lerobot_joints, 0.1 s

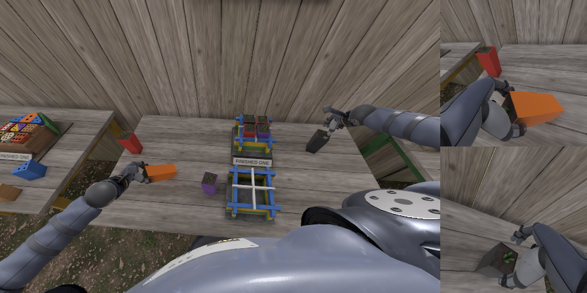R joints 40 91 -67 89 55 -38 62, 447 -646 161, 0 0 -100, 76 -65 0, 70, tips 15 5 125, 24 89 126, 7 89 125, -10 40 66, -21 39 60. L joints 7 55 -37 121 18 -52 82, 465 212 109, 13 -42 -90, -96 -28 -1, 51, tips 15 -13 124, 23 -79 126, 6 -79 125, -10 -42 57, -22 -41 52. Torso joints 800. Base. Camera 121 -18 701, 56 -15 -82, -26 -97 0
{"right_j1.pos": 40.2, "right_j2.pos": 91.2, "right_j3.pos": -67.4, "right_j4.pos": 88.6, "right_j5.pos": 54.8, "right_j6.pos": -38.0, "right_j7.pos": 62.4, "right_grip.pos": 72, "right_thumb_x.pos": 15.2, "right_thumb_y.pos": 4.6, "right_thumb_z.pos": 124.8, "right_index_x.pos": 23.6, "right_index_y.pos": 88.9, "right_index_z.pos": 125.5, "right_middle_x.pos": 6.7, "right_middle_y.pos": 89.3, "right_middle_z.pos": 124.9, "right_ring_x.pos": -9.8, "right_ring_y.pos": 40.4, "right_ring_z.pos": 66.0, "right_little_x.pos": -21.1, "right_little_y.pos": 38.6, "right_little_z.pos": 59.7, "left_j1.pos": 6.9, "left_j2.pos": 55.0, "left_j3.pos": -36.9, "left_j4.pos": 121.0, "left_j5.pos": 17.7, "left_j6.pos": -51.6, "left_j7.pos": 81.6, "left_grip.pos": 53, "left_thumb_x.pos": 15.0, "left_thumb_y.pos": -13.4, "left_thumb_z.pos": 124.4, "left_index_x.pos": 23.2, "left_index_y.pos": -79.4, "left_index_z.pos": 125.5, "left_middle_x.pos": 6.3, "left_middle_y.pos": -79.3, "left_middle_z.pos": 125.1, "left_ring_x.pos": -10.3, "left_ring_y.pos": -41.7, "left_ring_z.pos": 56.7, "left_little_x.pos": -21.6, "left_little_y.pos": -40.8, "left_little_z.pos": 51.6, "t1.pos": 800.4, "forward.pos": 0.0, "left.pos": 0.0, "turn_left.pos": 0.0}

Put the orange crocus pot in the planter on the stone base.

{"right_j1.pos": 40.2, "right_j2.pos": 91.3, "right_j3.pos": -67.4, "right_j4.pos": 88.6, "right_j5.pos": 54.9, "right_j6.pos": -38.0, "right_j7.pos": 62.4, "right_grip.pos": 72, "right_thumb_x.pos": 15.2, "right_thumb_y.pos": 4.2, "right_thumb_z.pos": 124.5, "right_index_x.pos": 23.4, "right_index_y.pos": 89.1, "right_index_z.pos": 125.5, "right_middle_x.pos": 6.7, "right_middle_y.pos": 89.4, "right_middle_z.pos": 124.9, "right_ring_x.pos": -9.9, "right_ring_y.pos": 40.4, "right_ring_z.pos": 66.2, "right_little_x.pos": -21.1, "right_little_y.pos": 39.1, "right_little_z.pos": 59.5, "left_j1.pos": 17.5, "left_j2.pos": 54.7, "left_j3.pos": -42.8, "left_j4.pos": 123.2, "left_j5.pos": 22.1, "left_j6.pos": -65.9, "left_j7.pos": 69.5, "left_grip.pos": 37, "left_thumb_x.pos": 17.2, "left_thumb_y.pos": -32.4, "left_thumb_z.pos": 121.4, "left_index_x.pos": 23.0, "left_index_y.pos": -71.0, "left_index_z.pos": 124.6, "left_middle_x.pos": 6.1, "left_middle_y.pos": -70.3, "left_middle_z.pos": 123.6, "left_ring_x.pos": -10.2, "left_ring_y.pos": -42.6, "left_ring_z.pos": 55.8, "left_little_x.pos": -21.4, "left_little_y.pos": -41.3, "left_little_z.pos": 51.0, "t1.pos": 800.4, "forward.pos": 0.1, "left.pos": 0.0, "turn_left.pos": 0.0}
